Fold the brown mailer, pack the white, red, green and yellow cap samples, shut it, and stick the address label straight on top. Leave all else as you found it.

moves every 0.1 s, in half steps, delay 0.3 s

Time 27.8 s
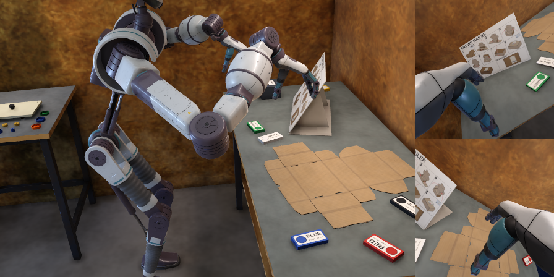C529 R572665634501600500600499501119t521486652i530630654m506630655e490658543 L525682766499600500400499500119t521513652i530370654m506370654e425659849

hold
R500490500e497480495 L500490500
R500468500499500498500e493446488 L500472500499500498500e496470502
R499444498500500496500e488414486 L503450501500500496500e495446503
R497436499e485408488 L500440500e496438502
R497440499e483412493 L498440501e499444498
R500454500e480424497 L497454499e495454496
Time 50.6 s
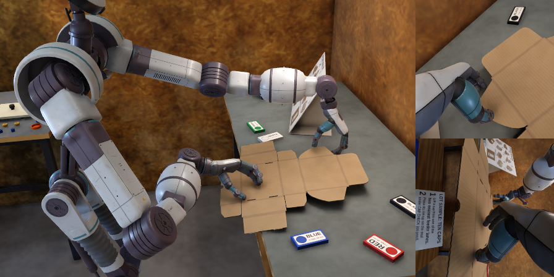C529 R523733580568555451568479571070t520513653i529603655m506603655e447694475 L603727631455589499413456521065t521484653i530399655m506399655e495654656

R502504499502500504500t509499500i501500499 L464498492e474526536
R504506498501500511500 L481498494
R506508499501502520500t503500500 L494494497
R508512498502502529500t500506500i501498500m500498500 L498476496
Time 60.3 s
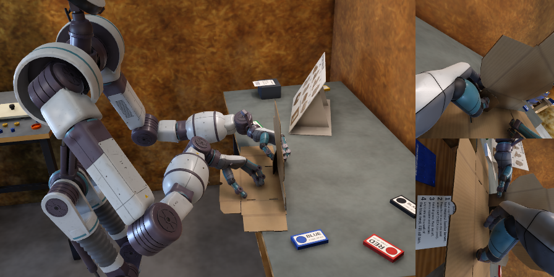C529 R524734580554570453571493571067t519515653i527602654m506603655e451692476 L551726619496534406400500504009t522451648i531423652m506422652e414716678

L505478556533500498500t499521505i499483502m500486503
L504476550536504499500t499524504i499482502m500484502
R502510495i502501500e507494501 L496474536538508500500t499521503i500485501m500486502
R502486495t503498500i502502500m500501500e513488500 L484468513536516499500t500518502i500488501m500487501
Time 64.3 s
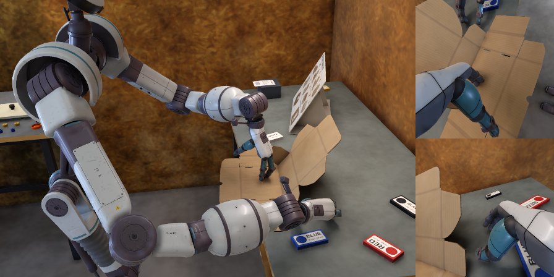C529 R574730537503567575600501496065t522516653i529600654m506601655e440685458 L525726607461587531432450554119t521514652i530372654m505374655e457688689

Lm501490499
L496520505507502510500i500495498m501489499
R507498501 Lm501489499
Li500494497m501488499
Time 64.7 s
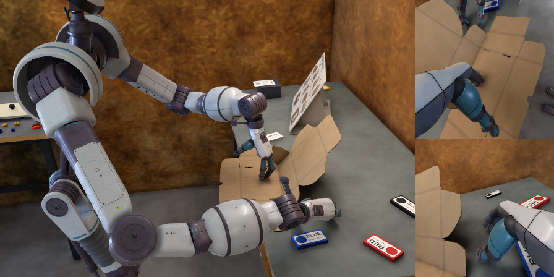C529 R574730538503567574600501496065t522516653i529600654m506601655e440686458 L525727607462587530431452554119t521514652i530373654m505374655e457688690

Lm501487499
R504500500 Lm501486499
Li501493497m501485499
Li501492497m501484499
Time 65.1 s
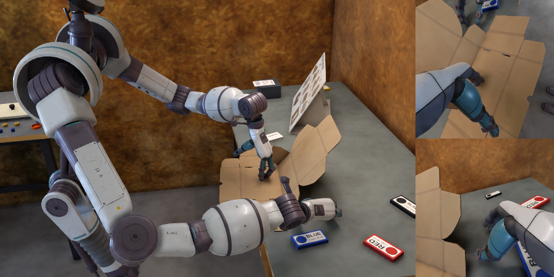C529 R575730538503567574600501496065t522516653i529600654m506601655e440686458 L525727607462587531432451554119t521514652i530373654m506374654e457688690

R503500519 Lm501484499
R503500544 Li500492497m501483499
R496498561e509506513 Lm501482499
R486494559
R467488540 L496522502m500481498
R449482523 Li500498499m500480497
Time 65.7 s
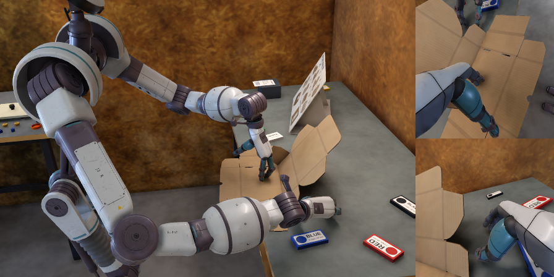C529 R575730541503567575600501496065t522516653i529600654m506601655e441686459 L525727608462587532432451554119t521514652i530370653m506373654e457688690

R438486510502500508500 Li500499500m500479497
R439494512504500516500 Li500501500m500478496
R446504522511500526500 Li500502501m500478496
R453510536521502527500 Li500504502m500477496
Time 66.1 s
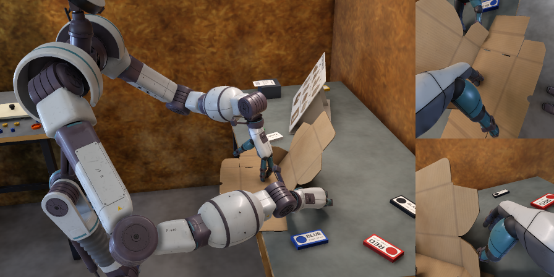C529 R568728550503567574600501495064t521516653i529600654m506601655e438687458 L525726607463587531432451554119t521514652i530366652m506374655e457688690

R464514548528502524500t501498500 Li500505502
R474514557532504513500t501500500i500499500m500499500 Lm500476495
R488508558533504498500t500504500i500496500m500496500 Lm500475495
R493506556533504485500t500508500i500492500m500492500
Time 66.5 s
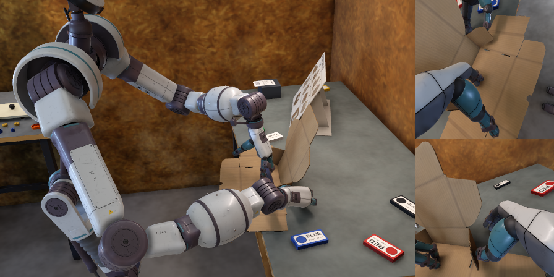C529 R556727555495561579599515495064t521517653i529600654m506601655e433688456 L525726607462587531432451554119t521514652i530367652m506373655e457688690

R499502546529504478500t500511500i500490500m500490500 Li500498499m500474494
R502502538523504479500t500511500i500489500m500489500 Lm500474494
R500500530517504480500t501510500i500501500m500489500 Lm500473494
R496498527511502483500t501495500m500489500e478528527
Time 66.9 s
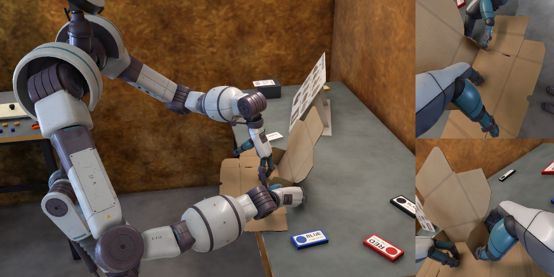C529 R552727566496542591599516497057t521519653i529597654m506597655e428696462 L525726608463587531432451554119t521514652i530372654m506373655e457688690

R496500518505502488500t501499500i501500500e486516516 Lm500472493
R500502509502500495500t501511497i500487498m500497498
Rt502529493i500479496m500496497 Lm499471493
Rt503534490i500478495m500493496
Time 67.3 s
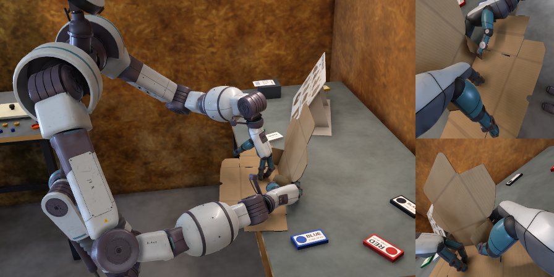C529 R552727573503531595600503496040t521529653i529594655m506585655e423703469 L525726608462587532432451554119t521514652i530375655m506372655e457688690

Rt502522493m500492497 Lm499471492
Rt501512496i500484495m500491498 Lm499470492
Rt500505499i499486496
R501502493t500502500i499492498m500496499
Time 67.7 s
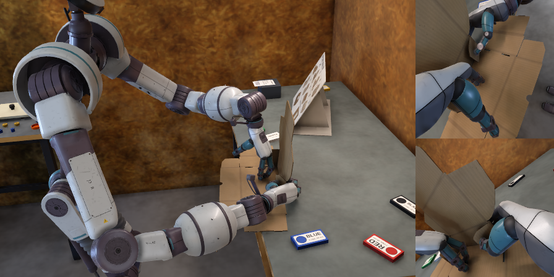C529 R551726574504530595600500496011t523548648i530579652m506580652e422704471 L525726608462587532432451554119t521514652i530375655m506372655e457688690

R493502486t500501499i500500499m500500499 Lm499470492
R486500473498500501500i501502500m500502499
R485498463494500501500t501501499i501502500m500502499 Lm499470492
R486496456487500500500t500499500 Lm498470492
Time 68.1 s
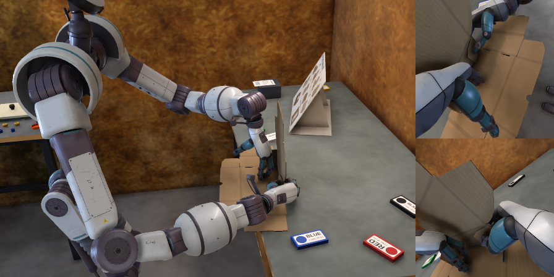C529 R551726574504530595600500496004t522550648i530574652m506576652e422704470 L525726608462587532432451554119t521514652i530375655m506371655e457688690

R489496454482500500500i500498499m500498499
R495492448479500502500t500496500i499499498m500499498 Lm497471492
R500488441471500504500t499485503i499505499m500504499
R500480436464500501500t499480505i499508501m501506500
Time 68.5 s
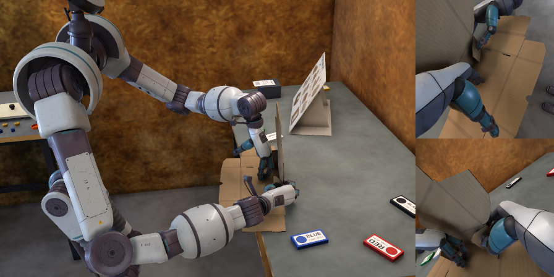C529 R548725568504534594600500496011t523551648i531582654m505583653e420701464 L525726607463587531432451555119t521514652i530375655m507370654e457688690

R492470438461500498500t499482505i499509502 Lm496472492
R474464450460500494500t500489503i500504502m500504502 L501524502507498512500
R445454468463502486500t500494501 L504522500511498517500
R420448486466500479500 L508520498514498522500m496473493
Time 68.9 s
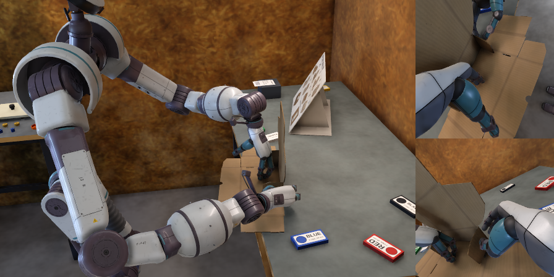C529 R547723557504551586600500495028t522538650i530587653m506586652e420692453 L524726607463587531432451555119t521514652i530375655m507369654e457688690

R409448498467500477500t500498500i500499500 L510518497518500525500
R412454506467498477500t500498500 L509518495518500526500e549476465
R419472518469496476500 L510520497517500523500e548470475
R427488529471492475500 L507520501513498520500m497474493e536474483
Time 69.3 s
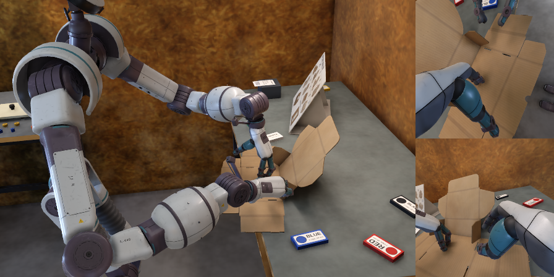C529 R536715549511571570599490495043t522527653i530591655m506590654e412687445 L525725607459585534434447553119t521514652i530375655m507369654e460687688

R434504542471490475500
R438510546471490475500 Lm497473493
R438512549472490472500 Lm496474494
R437514547472490472500
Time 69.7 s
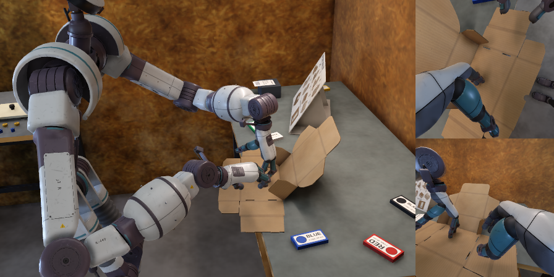C529 R520708551523581553596472501045t521525653i530591655m506590654e399688443 L526724606452578540439437549119t521514652i530375655m506370654e467682684

R437514547472492472500
R438516546473492474500
R438520551474492473500
R444532552480492470500
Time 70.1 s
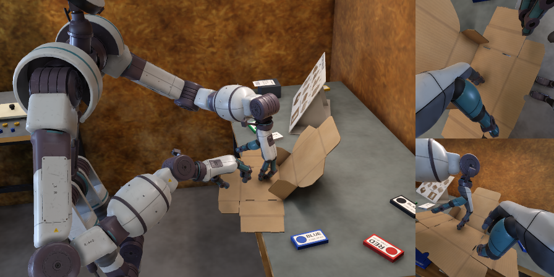C529 R507710559537585538589456514045t521525653i530591655m506590654e388696450 L526724606451577540440437549119t521514652i530375655m506370654e468681683

R456556557492496468500
R467572558501498468500e366546611
R479566550507500474500e379538614
R489548535507500483500e411524592 Lm497475494
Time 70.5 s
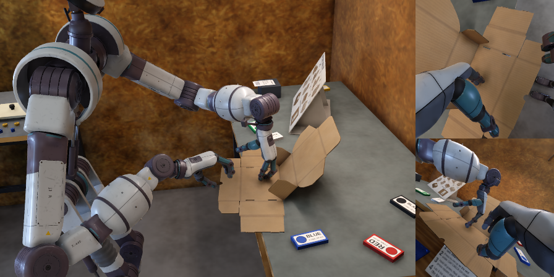C529 R495713568552582525577443527045t521525653i530591655m506590654e374703460 L526724606451577540440436549119t521514652i530375655m506370654e468681683

R499528516e452512555
hold
hold
hold
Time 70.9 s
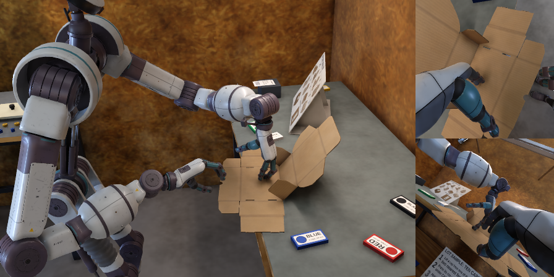C529 R490724578566571526565429527045t521525653i530591655m506590654e352710480 L526724606451577540440437549119t521514652i530375655m506369654e468682683

R503502501500500500500
hold
R505510502502500499500
R506530503503502496500
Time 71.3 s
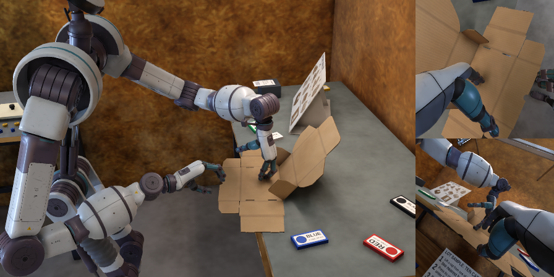C529 R490726578566570527565428526045t521525653i530591655m506590654e350711483 L526724606451577540440436548119t521514652i530375655m506370654e468681683

R509552504503504492500
R516560505503506492500
R530550505503504494500 Lm496475494
R547520500
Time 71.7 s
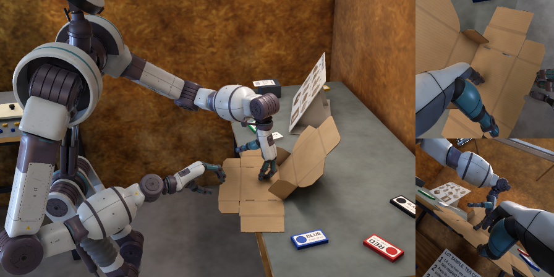C529 R491727578567569527564427525045t521525653i530591655m506590654e347712487 L527724606451577540440436548119t521514652i530375655m506370654e468681684

R554490496499502503500 Lm496476495
R544460497497502511500e602504398
R530446498493504517500e615494380 Lm496476495
R531440499492508524500e631492397
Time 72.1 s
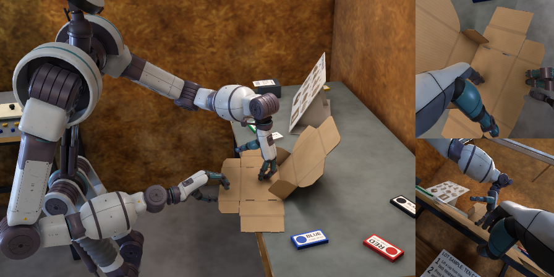C529 R495736579571565527561424522045t521525653i530591655m506590654e341715504 L526724606451577540440437549119t521514652i530375655m506369654e468682683

R541444501491510530500t499504500
R554448499494510535500
R562458497498508539500t498507500
R570468495501508540500t498508499
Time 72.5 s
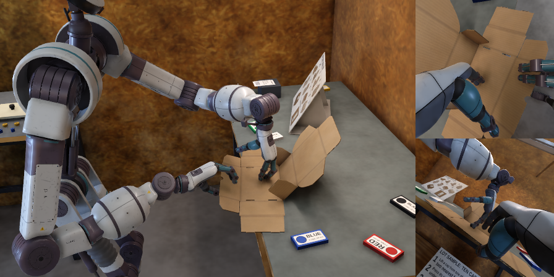C529 R502727578566572523569431522049t523521653i530591655m506590654e362715485 L527724605451577540440436548119t521514652i530375655m505370655e468681683

R574480495502506538500t498509499
R578492493503504535500t498509499e618494510
R578504493505504531500t498509499e605490510 Lm497476494
R578518493506504528500t498508499
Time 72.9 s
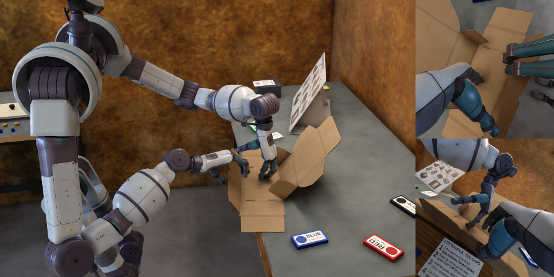C529 R512719578547586518585450518049t522521654i530591655m506590654e389716481 L526724605451577540440437549119t521514652i530375655m505369655e468681683

R562520492505504522500
R515504494500500504500
R469488496497498486500 Lm497476494
R440486493494496476500
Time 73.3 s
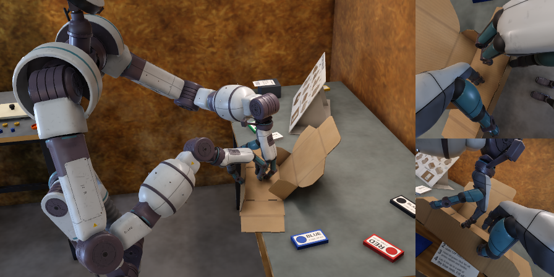C529 R525719576528594520594469514045t521525653i530591655m506590654e409714483 L527724606451577540440437549119t521514652i530375655m506370655e468681683

R432490486495496473500
R425490478499496473500t499501499e392492458
R417490471504498473500t499499500i500501500m500502500e374486454
R412492467507500474500t499493500i500504500m500505500e360476454
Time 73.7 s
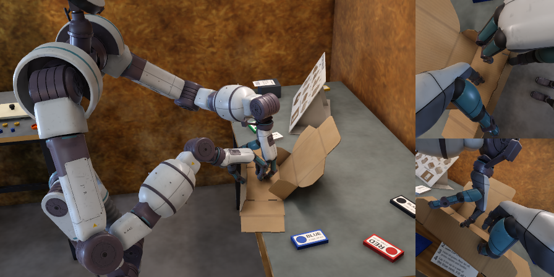C529 R522718575532593519593465515041t521529653i530591655m506590654e405714481 L527724606451577540440437549119t521514652i530375655m506370655e468681683

R410502466510504477500t500488501i500508500m500508500e352470463
R420518465515510481500t501488501i500508500m500508500e338474493
R429536463518514483500m500505500
R435548462520518487500t501496500
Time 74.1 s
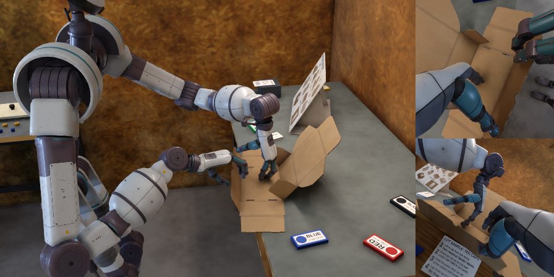C529 R506715570548585520584449516043t520529653i530592655m506592654e382712472 L527724606451577540440437549119t521514652i530375655m506370654e468681684

R437552461520520487500
R443550465519518490500
R455542474514516493500
R473530483509510495500
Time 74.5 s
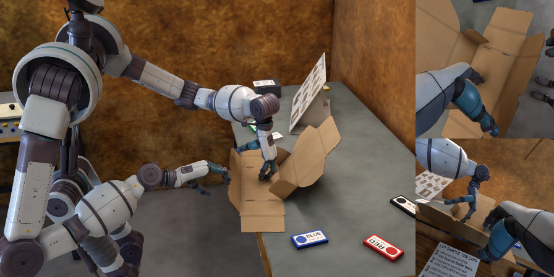C529 R491719563560576525578438503062t521517654i530600655m506600654e349707476 L527724606451577540440437548119t521514652i530375655m506370654e468681683

R489516492
R500508496502502499500
Lm496476494
hold
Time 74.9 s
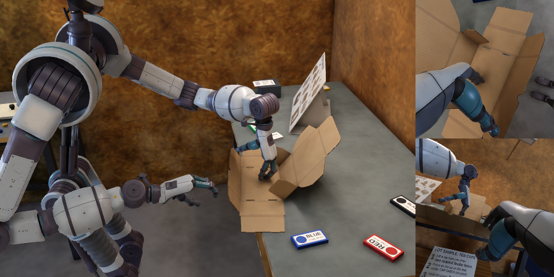C529 R481726557567570527574434488063t521516653i530600655m506600654e321703499 L526724606451577540440437549119t521514652i530375655m506369654e468681683

hold
hold
R504504503
R504506503
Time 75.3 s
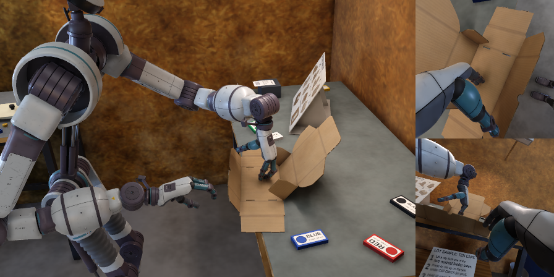C529 R481727557567569527573433487063t521516653i530600655m506600654e319702502 L527724606451577540440437548119t521514652i530375655m506369654e468681683

hold
hold
hold
Re506500486
Re514500467
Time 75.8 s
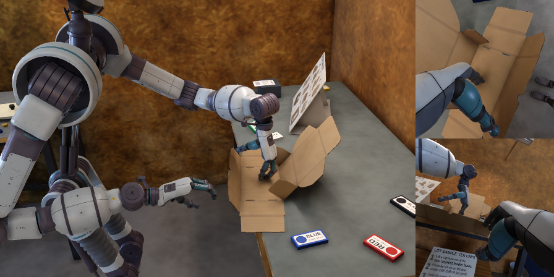C529 R480727557567569527573433487063t521516653i530600655m506600654e319702503 L527724606451577540440437549119t521514652i530375655m506370654e468681683

Re519498451
Re524498447
Re528496442
Re533496438
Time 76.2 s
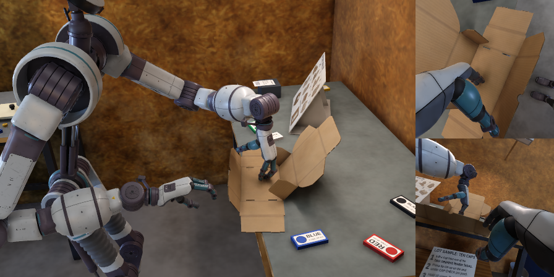C529 R480727557567569527573433487063t521516653i530600655m506600654e320702500 L527724606451577540440437549119t521514652i530375655m506370654e468681683

Re538494435
Re541492433
Re546490433
Re551490430
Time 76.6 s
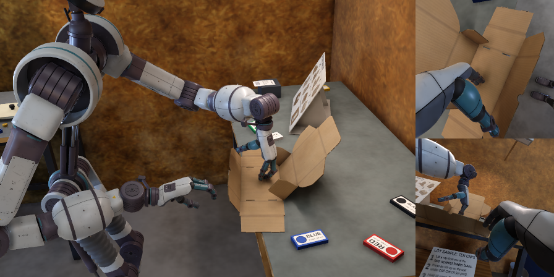C529 R481727557567569527573433487063t521516653i530600655m506600654e325702489 L527724606451577540440437549119t521514652i530375655m506370654e468681683

R509510500500500500500t500499500i500501500m500501500e546494446
R526530498501502493500e525512496
R545550499504504486500e509530543
R557564501506506486500e517542561
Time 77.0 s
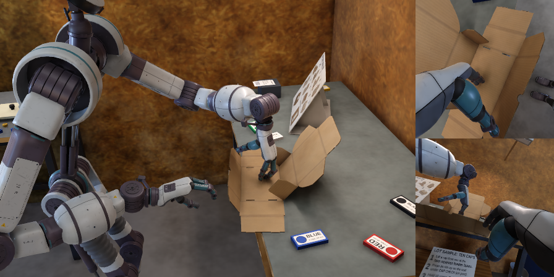C529 R481727557567569527573433487063t521516653i530600655m506600654e334700476 L527724606451577540440437549119t521514652i530375655m506370654e468681683

R568554500505506488500e533542550
R571522497503504501500 Lm497476495
R571492494501504511500e552526509
R568476496500502521500e577516475
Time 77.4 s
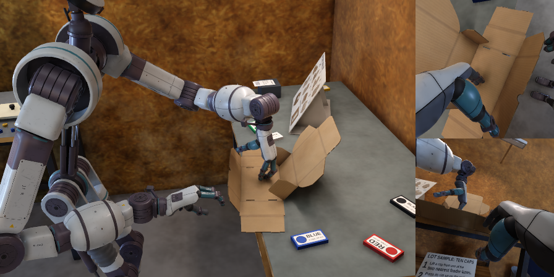C529 R489736557574562526567428483065t521516653i530601655m505601654e338705480 L526724606451577540440437549119t521514652i530375655m506369654e468681683

R565480499498502526500e604508445
R556482507499498532500e622496427
R545482512499496537500
R533480516499494541500i500503500
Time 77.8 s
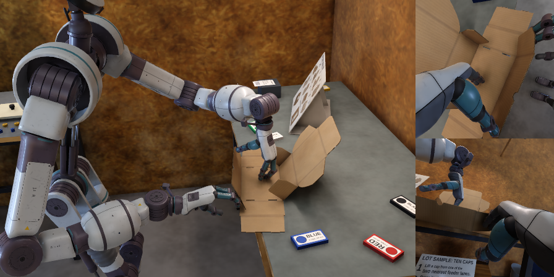C529 R503735556570567525572433481064t521516653i530599655m506601654e349710482 L526724606451577540440437549119t521514652i530375655m506369654e468681683

R528478519497492542500
R525478521497492542500 Lm497476494
R523476522500492543500i501502500e619482473
R521478527502492542500e616486488
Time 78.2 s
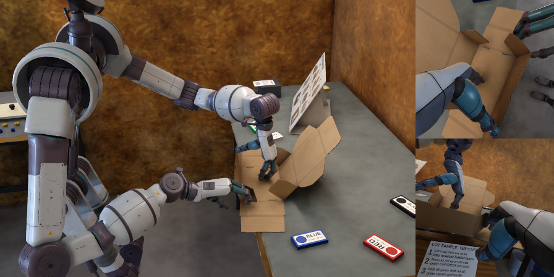C529 R510732558551582527586452482064t521516653i530600655m506601654e373709469 L527724605451577540440437548119t521514652i530375655m506370655e468681683

R520480534502492542500t500502500i500499500m500498500e610492507
R519486540501494536500t500506500i500495500m500495500e594502527
R518488543502496529500t500509500i500491500m500492500e578506536
R515496546501496520500t500511500i500489500m500490500
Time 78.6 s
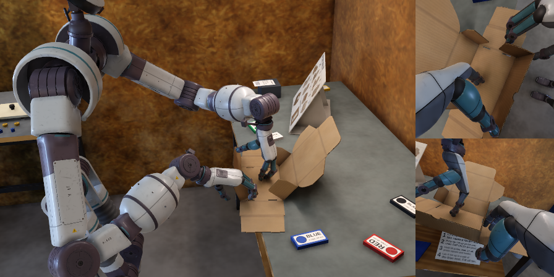C529 R512728563525592529597478487065t521515653i530601655m506601654e396706464 L527724605451577540440437548119t521514652i530375655m506370655e468681683

R514496544500498513500t500511500i500489500m500489500 Lm497475494
R514496540501498511500t500498500i500501500m500489500
R514492531501498511500m500489500
R511498517t501505499i500495499m500500499
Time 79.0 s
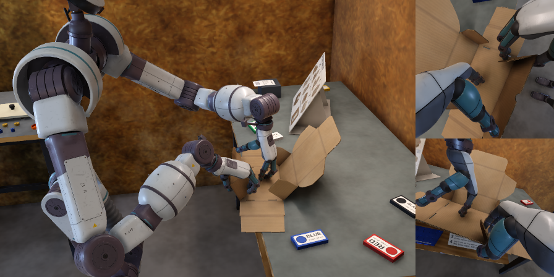C529 R514726571508595531599495490046t521525653i530591655m506591654e412707470 L527724605451577540440437549119t521514652i530375655m506370654e468681683

Rt502521496i500484497m500499498
R503504501t503534492i500476495m501497497
Rt503531490i500480494m501493497 Lm497475494
Rt502524492i500484496m500491498
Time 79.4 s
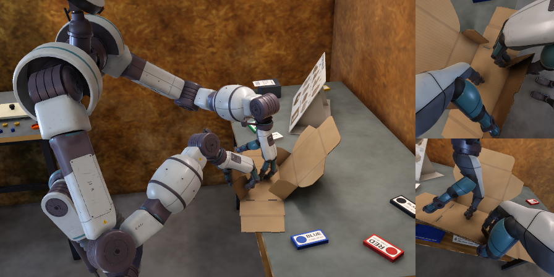C529 R515724576502595531600500491040t521525653i530589654m506582654e418709476 L527724606451577540440437549119t521514652i530375655m506370654e468681683

Rt501516495i500488497m500493499
Ri500487496m500494499
R504502500500498500500t501518494i499485495m500495500
R505498502t501509497i500492498m500499500
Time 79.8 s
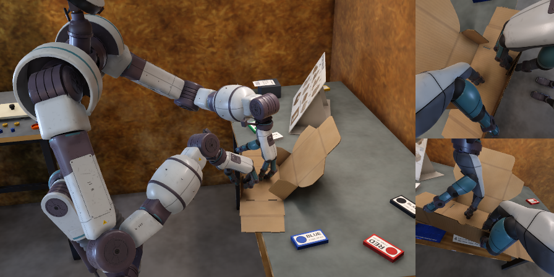C529 R515724576503595531600500491006t522547649i530573651m506575651e418709476 L527724606451577540440437548119t521514652i530375655m506370654e468681683

R507490501t500500499i500500499m500502500
R508480498t500499499i501501499m500503500
R509468495m500504500
R507460492t501501499i500502500
